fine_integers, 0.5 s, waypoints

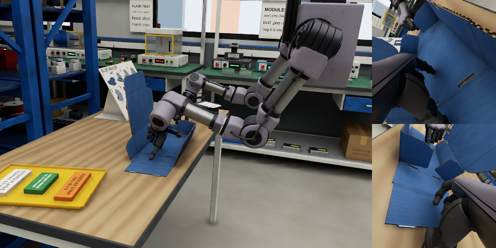R 545 -269 11, 4 10 -99, 41 90 11, 29, tips 15 16 108, 24 76 110, 5 44 75, -11 40 66, -27 38 59. L 562 105 15, 33 -2 -94, -8 100 -4, 71, tips 15 12 123, 26 -104 125, 5 -43 75, -11 -40 66, -27 -37 59. Base. Camera 215 1202 498, 19 -93 -30, -98 -21 4
54532,-26889,1142,6607,30429,1610,2868,1546,1620,10818,2357,7612,10974,500,4366,7457,-1129,3994,6627,-2707,3775,5937,56152,10459,1528,-1186,27982,-434,7104,1509,1247,12290,2577,-10397,12470,500,-4317,7463,-1129,-3984,6585,-2699,-3735,5950,0,0,0

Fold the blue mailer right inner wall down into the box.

54334,-26581,-57,6607,30432,1600,2873,1555,1670,10819,2364,7615,10972,500,4367,7463,-1131,3998,6651,-2712,3697,5945,55743,10582,179,-1196,28069,-200,5623,1910,487,12542,2471,-9142,12712,500,-4317,7471,-1146,-3981,6593,-2724,-3728,5932,1,3,-4
